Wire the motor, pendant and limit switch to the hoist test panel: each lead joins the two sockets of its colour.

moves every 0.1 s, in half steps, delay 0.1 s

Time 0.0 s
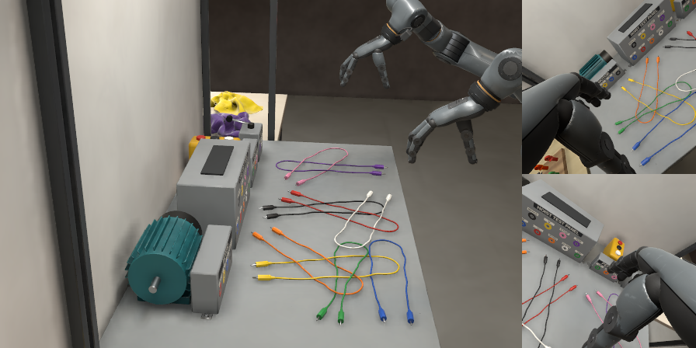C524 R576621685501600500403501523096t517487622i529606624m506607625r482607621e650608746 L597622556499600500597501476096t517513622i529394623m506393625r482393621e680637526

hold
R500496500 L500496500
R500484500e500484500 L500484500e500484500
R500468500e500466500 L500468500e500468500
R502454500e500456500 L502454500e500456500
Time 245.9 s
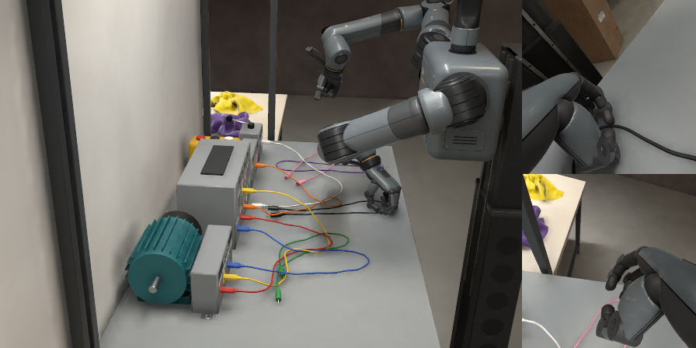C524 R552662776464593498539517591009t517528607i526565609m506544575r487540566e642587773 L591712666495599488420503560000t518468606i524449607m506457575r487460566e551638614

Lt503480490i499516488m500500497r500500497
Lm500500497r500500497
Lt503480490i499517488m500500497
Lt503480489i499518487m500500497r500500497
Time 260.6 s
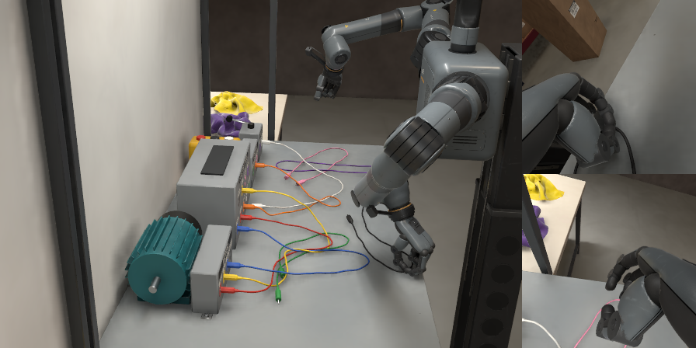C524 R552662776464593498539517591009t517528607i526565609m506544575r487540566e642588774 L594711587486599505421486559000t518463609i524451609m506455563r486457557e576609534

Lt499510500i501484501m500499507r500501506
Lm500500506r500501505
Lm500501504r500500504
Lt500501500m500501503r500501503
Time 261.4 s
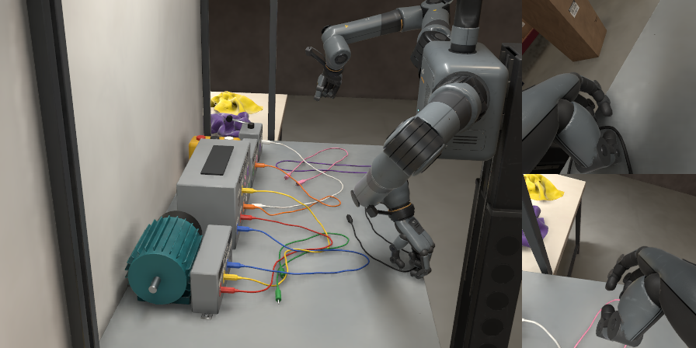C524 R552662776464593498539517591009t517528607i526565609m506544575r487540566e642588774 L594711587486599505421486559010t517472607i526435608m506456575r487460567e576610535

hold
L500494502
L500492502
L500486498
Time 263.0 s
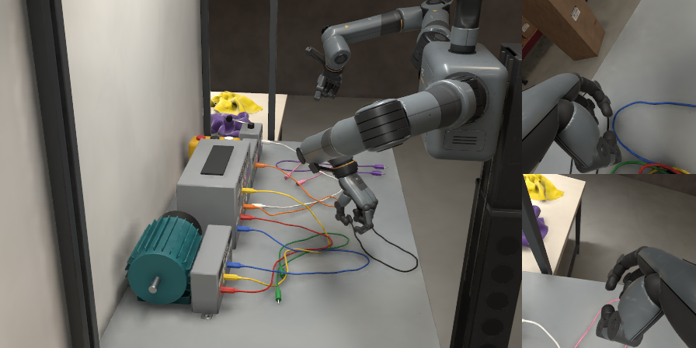C524 R552662776464593498539517591009t517528607i526565609m506544575r487540566e642588774 L561691605486599505421486559010t517472607i526436608m506456575r487460567e563603545

hold
R500500500 L500500500
R500492500e502490500 L500490500e502492498
R500476500e502474500 L502476500e502476498
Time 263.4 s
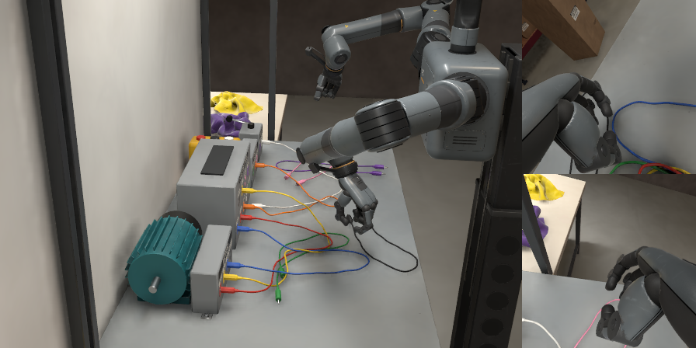C524 R552661776464593498539517591009t517528607i526565609m506544575r487540566e642588774 L561691605486599505421486559010t517472607i526436608m506456575r487460567e563603545

R502460500e504464500 L502462500e502464498
R502450498e506462499 L502450500e504456498
R500456498e504464500 L500456500e502460498
R500468500e500468500 L500468500e500468500
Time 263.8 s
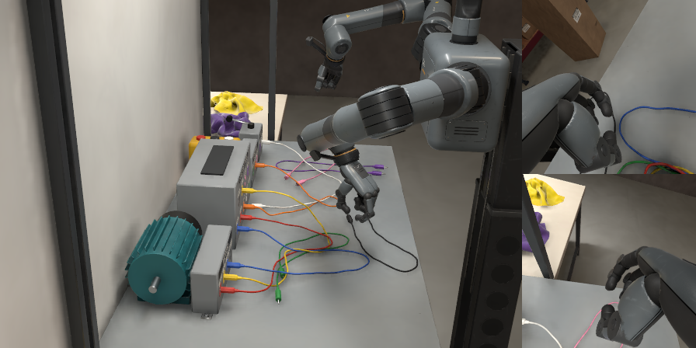C524 R552652776464593498539517591009t517528607i526565609m506544575r487540566e643582773 L561682605486599505421486559010t517472607i526436608m506456575r487460567e563596545

R498472502e502468502 L498472500e500470498
R498466500e500464500 L498466500e500466498
R500466500e500466500 L500466500e500466500
R502470500e502468500 L502468498e500468500
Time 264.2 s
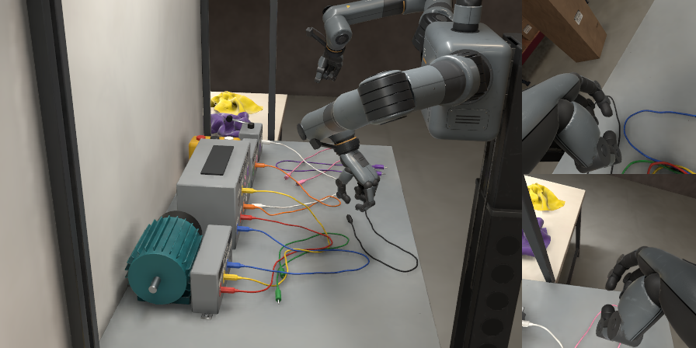C524 R551645776464593498539517591009t517528607i526565609m506544575r487540566e643575773 L561675605486599505421486559010t517472607i526436608m506456575r487460567e563589545

R500468500500500502500e502470500 L502470498e500468500
R500474500e500468500 L500474500e498470500
R500484500e494470503 L500484500e496478502
L500496500
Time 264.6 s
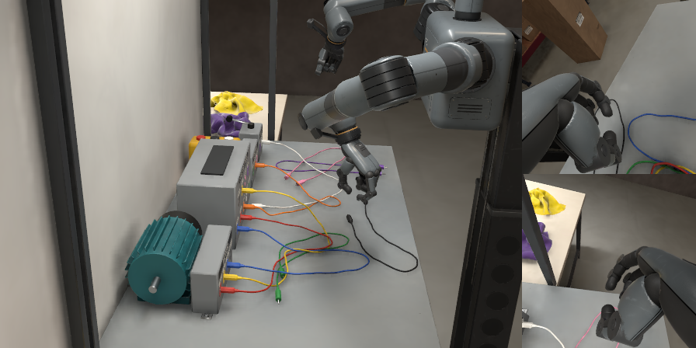C524 R552639776463593498538517591009t517528607i526565609m506544575r487540566e643568773 L561669605486599505421486559010t517472607i526436608m506456575r487460567e563582545

hold
hold
hold
L504512518498520502500
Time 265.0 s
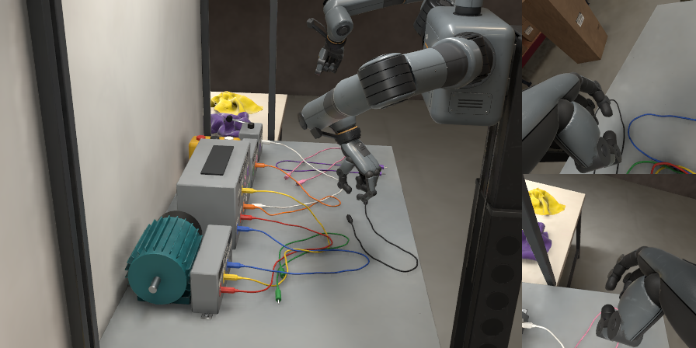C524 R552639776463593498538517591009t517528607i526565609m506544575r487540566e642566774 L561669605486599505421486559010t517472607i526436608m506456575r487460567e563581545

L507528535494540505500
L508534545493552507500
L506534546493558509500
L508532543493564511500
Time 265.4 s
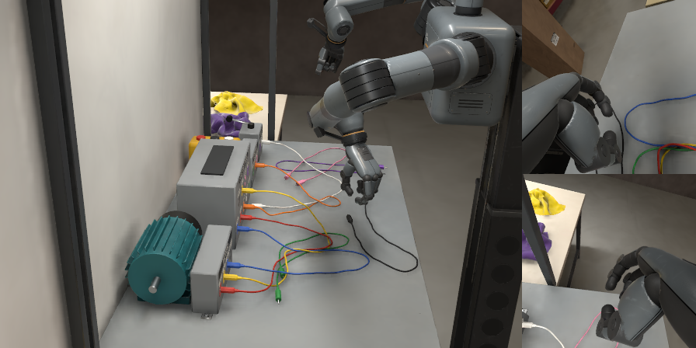C524 R552639776463593498539517591009t517528607i526565609m506544575r487540566e642566774 L562676613484598506448486584010t517472607i526436608m506456575r487460567e552587558

L510530539493564511500
L507528535495564511500e467514579
L507528533497564512500
L507528535497564512500
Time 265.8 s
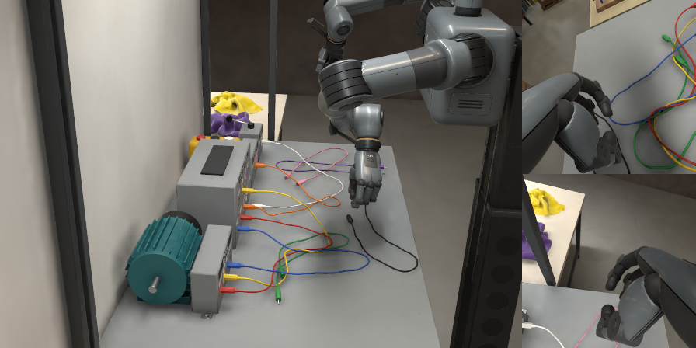C524 R552639776463593498538517591009t517528607i526565609m506544575r487540566e643566774 L563682621480597510489488599010t517472607i526436608m506456575r487460567e546591571

L505528536499564512500
L505528536501564512500
L508530537503564512500
L508532539503566512500
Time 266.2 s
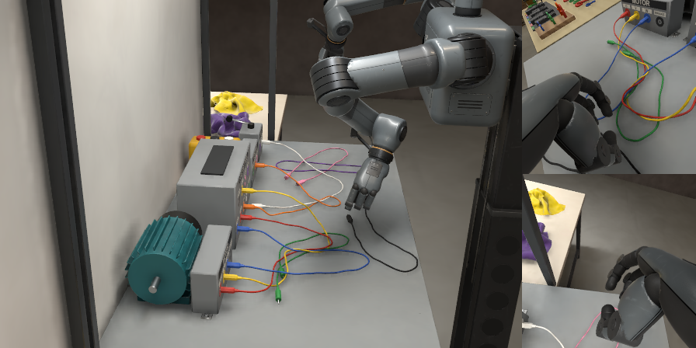C524 R552639776463593498538517591009t517528607i526565609m506544575r487540566e643566774 L565688629478595520538490592010t517472607i526436608m506456575r487460567e543593586

L506532542505564512500
L506534546507560509500
L506536546505554508500
L506532542503534506500
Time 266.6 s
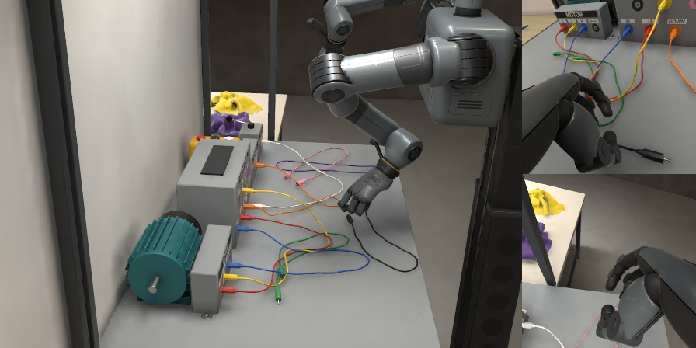C524 R552639776463593498538517591009t517528607i526565609m506544575r487540566e643566774 L566697641484593534580492560010t517472607i526436608m506456575r487460567e542595602

L505524534502514502500
L504512518
hold
L500500498
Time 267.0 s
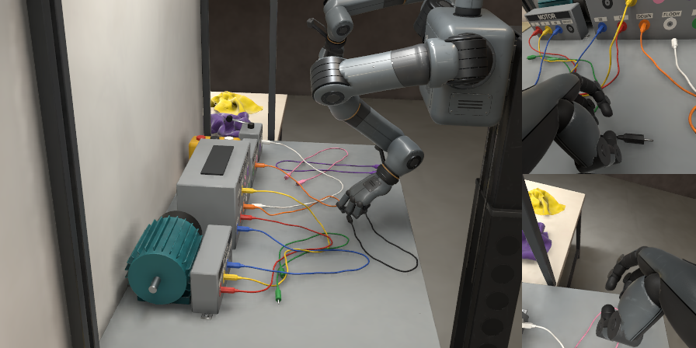C524 R552639776463593498538517591009t517528607i526565609m506544575r487540566e643566774 L567700645485592536583492555010t517472607i526436608m506456575r487460567e543598606

hold
hold
hold
L497516512500504500500
L494532525500506500500
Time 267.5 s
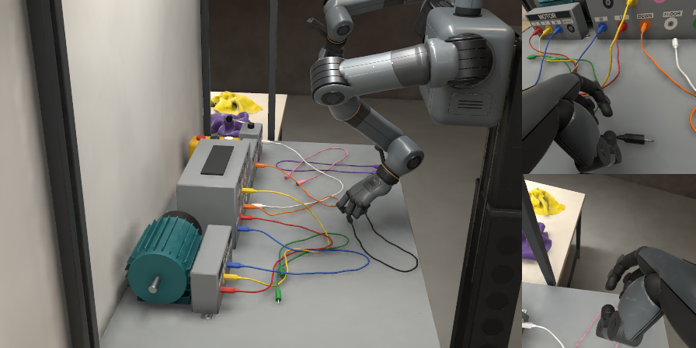C524 R552639776463593498538517591009t517528607i526565609m506544575r487540566e643566774 L567700645485592536583492555010t517472607i526436608m506456575r487460567e543598606

L496540524500506500500
L498540518500506500500
L499532508
L500524502
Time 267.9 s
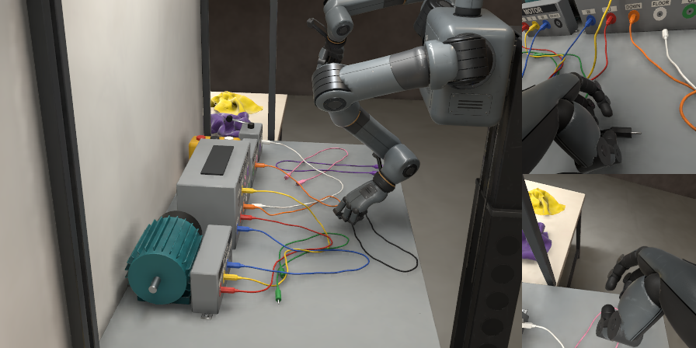C524 R552639776463593498538517591009t517528607i526565609m506544575r487540566e643566774 L566709650487592536586492551010t517472607i526436608m506456575r487460567e545604609

L500516500
L500512500
hold
hold
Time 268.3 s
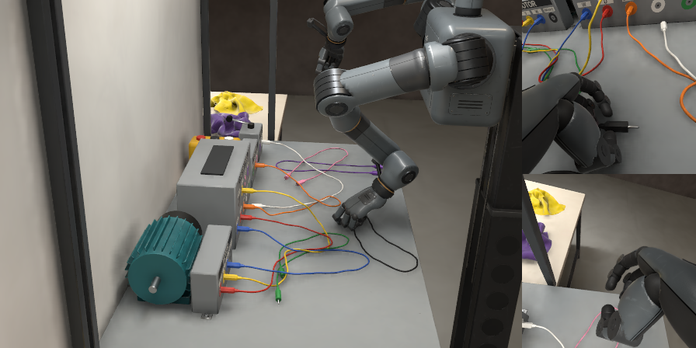C524 R552639776463593498538517591009t517528607i526565609m506544575r487540566e643566774 L566712650487592536586492551009t517472607i526436608m506456575r487460567e546606610

L500504500t500500501
L500506500i500499501
hold
hold
Lt500496501i500504501
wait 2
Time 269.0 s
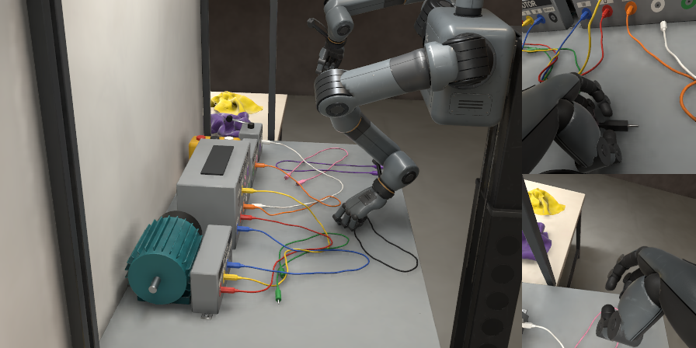C524 R552639776463593498538517591009t517528607i526565609m506544575r487540566e643566774 L566712650487592536586492551007t518470607i525437609m506456575r487460567e546606610

Li500505500
hold
Lt499501500i499505500
Lt500499499i500503498m500500499
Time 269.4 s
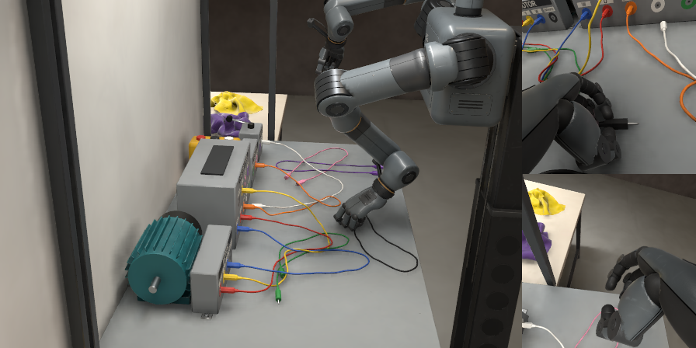C524 R552639776463593498538517591009t517528607i526565609m506544575r487540566e643566774 L566712650487592536586492551003t518468607i525441609m506456575r487460567e546606610

Lt501488495i499512493m500500497r500500498
L500506500t503479490i499519487r500500497
Lt503477488i498520486m500500497
Lm500500497r500500497
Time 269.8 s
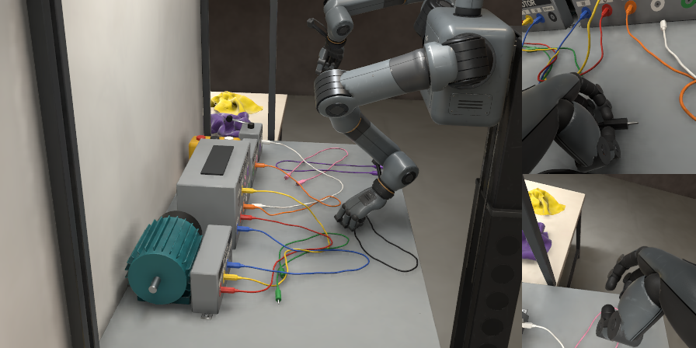C524 R552639776463593498538517591009t517528607i526565609m506544575r487540566e643566774 L567713651487592536586492551000t518467605i525445607m506456573r487460565e546606610

L498504496t504478489m500500497r500500497
Lt504478489m500500497
Li498519487m500500497r500500497
hold
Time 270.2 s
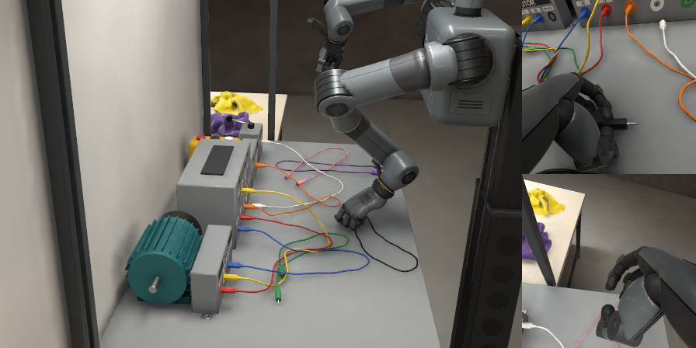C524 R552639776463593498538517591009t517528607i526565609m506544575r487540566e643566774 L567712651487592536586492551000t517466605i525445607m506456569r487460562e546606610

L498492496t505478489i499520487m500500497r500500497
L497470494
L491446487502494500500t506479489m500500497r500499498
L481432468500482498500t506482492i499517490m500500497r500499498
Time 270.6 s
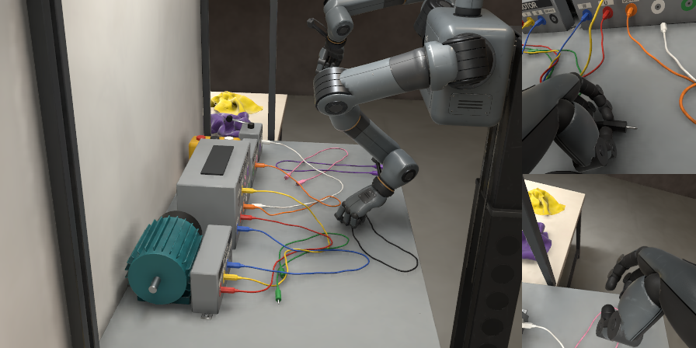C524 R552639776463593498538517591009t517528607i526565609m506544575r487540566e643566774 L566710650487592536586492551000t515465606i525445608m506456566r487460559e545604609

L467434445500470498500t505487495i499513493r500499498
L453446426502462496500t505486494i499514492m500499498r500499498
L446464415502454496500t506483491i499516489r500499499
L443480411502450496500t506480489i498518487m500499500r500498499
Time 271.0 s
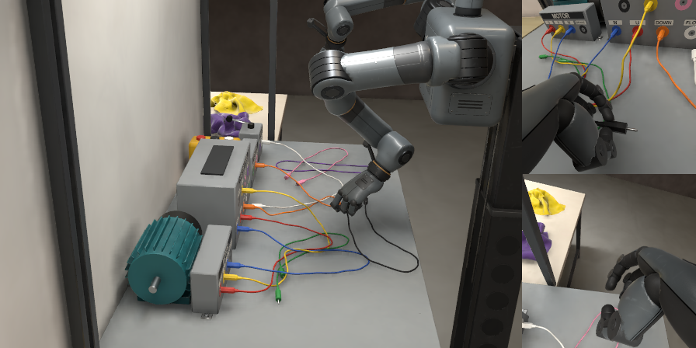C524 R552639776463593498538517591009t517528607i526565609m506544575r487540566e643566774 L559696639482592534574490567000t514466607i525445609m506456563r487459557e542591598

L441490409504448496500t506481490i499517488
L442496413504448496500t506485493i499514491m500500499
L444500413502446496500t505490496i499510494m500500499
L446504413502446496500
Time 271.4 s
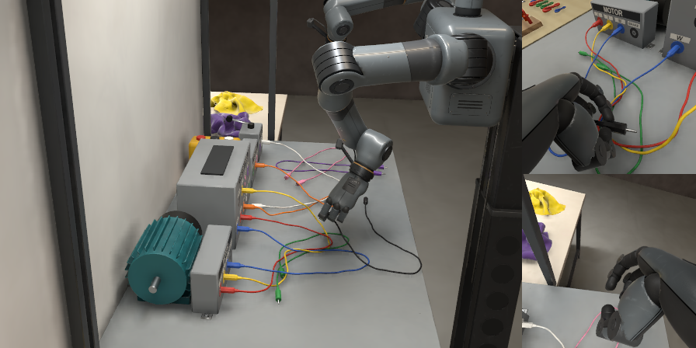C524 R552639776463593498538517591009t517528607i526565609m506544575r487540566e643566774 L545693617472592526538485591000t514465606i525445608m506455562r486457556e545582574

L444504415504448496500t505489495m500500501
L440504415504448498500t505487494i499512493
L436504416504450498500t505489495i499511494
L426506419506452497500t505486493i499513492r500500501
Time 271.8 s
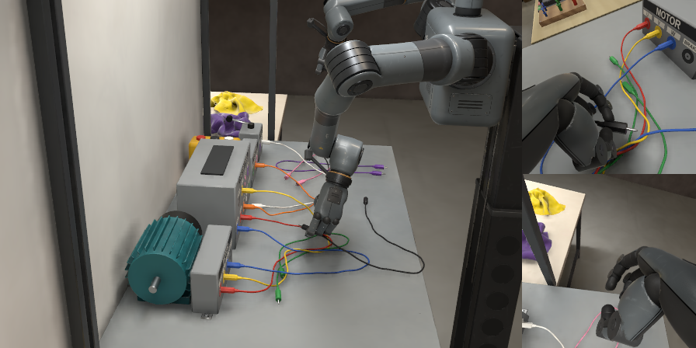C524 R552639776463593498538517591009t517528607i526565609m506544575r487540566e643566774 L533694600467593518504482598000t514466607i525445609m506455563r486457556e549580563

L414508438504456500500t506484492i499515490
L400512461502462500500t506481490i499517488
L400518485502474500500t506479488i498519486
L412522502t507477487i499521485
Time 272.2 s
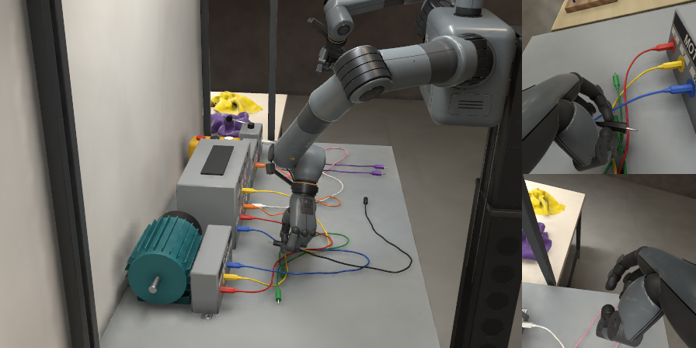C524 R552639776463593498538517591009t517528607i526565609m506544575r487540566e643566774 L512696586463593508468479592000t514465607i525445609m506455563r486457556e551584560

L436524508t508477486i499521483
L460524506
L480518502
Lt508479488i498520485
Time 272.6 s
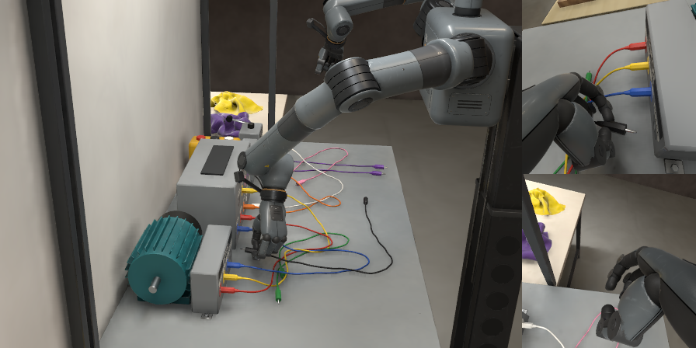C524 R552639776463593498538517591009t517528607i526565609m506544575r487540566e643566774 L500701587463593507466479592000t513464606i525445608m506455563r486457556e549589564

Lt508483491i499516489m500500499r500500499
Lt507487494i499513492m500499498r500499498
Lt506490496i499510494m500500499r500500499
hold
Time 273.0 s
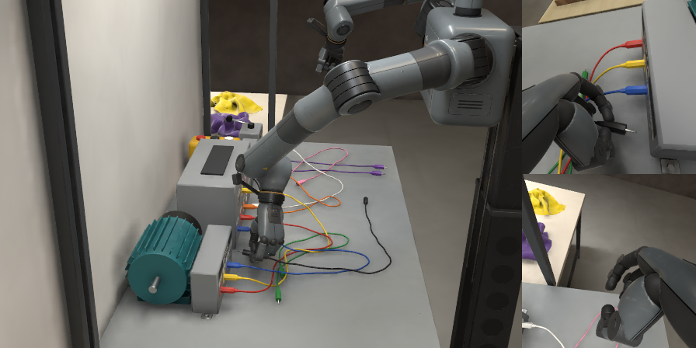C524 R552639776463593498538517591009t517528607i526565609m506544575r487540566e643566774 L499702587463593508466479592000t513465607i525445609m506455562r486457556e549590565

Lm500501501
hold
hold
hold
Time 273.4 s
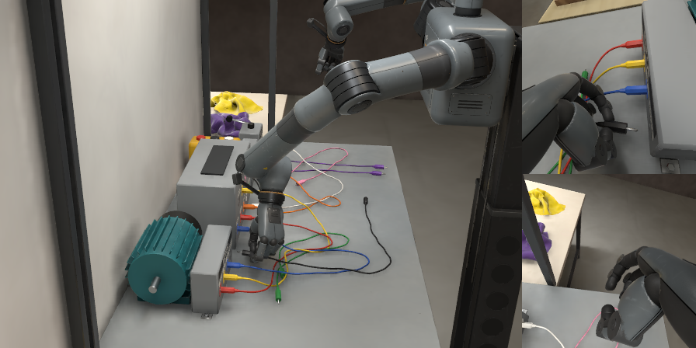C524 R552639776463593498538517591009t517528607i526565609m506544575r487540566e643566774 L499702587463593508466479592000t514466607i525445609m506455562r486457555e549590565

L496500500500490500500
L490500499500480500500
L488502499500482500500
L486502501500488500500
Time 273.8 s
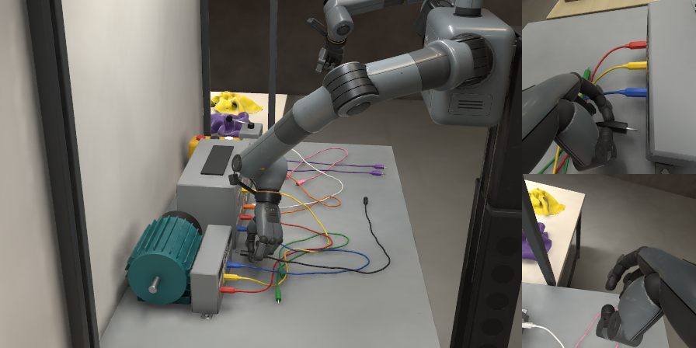C524 R552639776463593498538517591009t517528607i526565609m506544575r487540566e643566774 L497702587462593504457479588000t514466607i525445609m506455563r486457555e548592567

L486500501
L488500501
L492500499
L492498501
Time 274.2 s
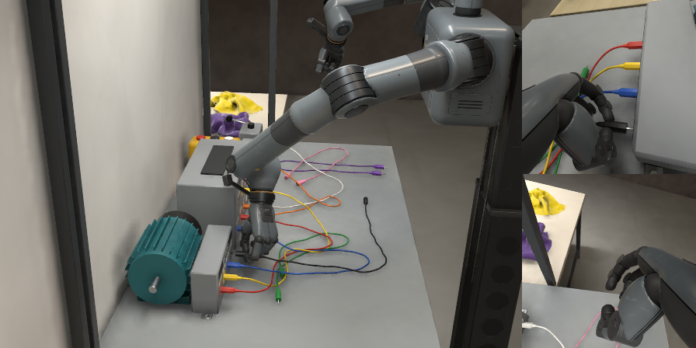C524 R552639776463593498538517591009t517528607i526565609m506544575r487540566e643566774 L495702587462593503455479587000t514466607i525445609m506455563r486457555e548593568

L494498501
Lt505487494i499512493m500500501r500500501
Lt506485492i499514491
Lt506482491i499516489
L496500500500498500500t507479488i499519486
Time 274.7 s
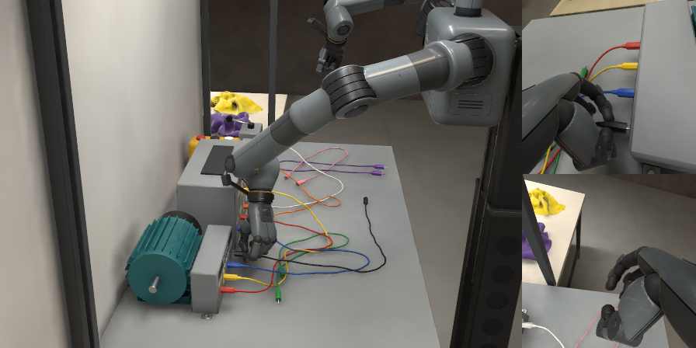C524 R552639776463593498538517591009t517528607i526565609m506544575r487540566e643566774 L494702587462593503455479587000t514465607i525445609m506455563r486457556e548593568

L492500501500492500500t507477486i498521484
L490500503500486500500t508477486
L486500505500482500500
L484500505502482500500i498522484
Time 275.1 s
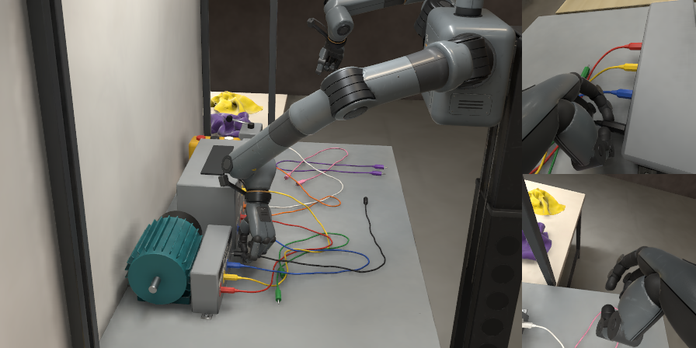C524 R552639776463593498538517591009t517528607i526565609m506544575r487540566e643566774 L493702587462593499447479582000t512464606i525445608m506455563r486457556e547595570

L484500503500486500500
L484500503500490502500
L484498503
L480500504
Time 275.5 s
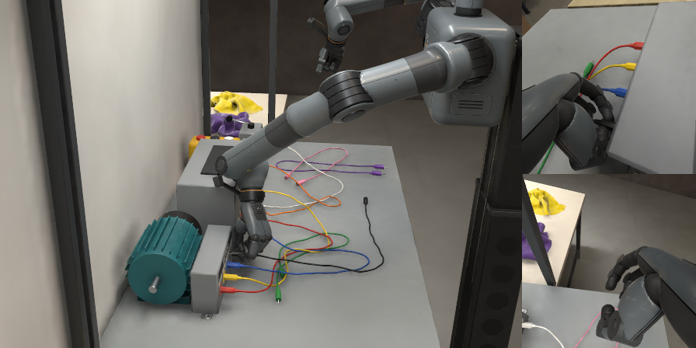C524 R552639776463593498538517591009t517528607i526565609m506544575r487540566e643566774 L491702587462593496441479578000t510462605i525445608m506455563r486457556e547597572

L480500504
L480500504
L480498504t513481489i499522483
hold
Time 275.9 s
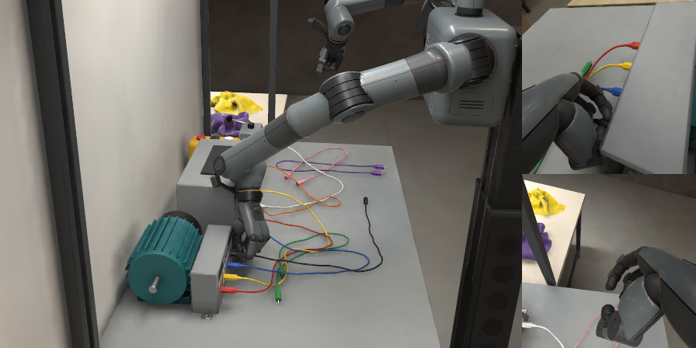C524 R552639776463593498538517591009t517528607i526565609m506544575r487540566e643566774 L490702587462593496440479577000t509460604i525445609m506455563r486457556e547598573

L482498506
hold
L484498503500502500500
R496502502 L490498503500510500500t511482490i498521484
L496498502500518500500
L500498500500518500500
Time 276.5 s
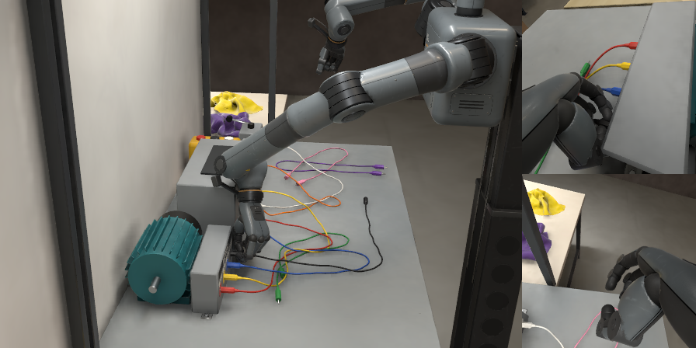C524 R552639776463593498538517591009t517528607i526565609m506544575r487540566e643566774 L490702587462592498444479580000t509461605i525445609m506455563r486457556e547597573

R496502500 L504498500500516500500
hold
R500500500 L502500502
hold
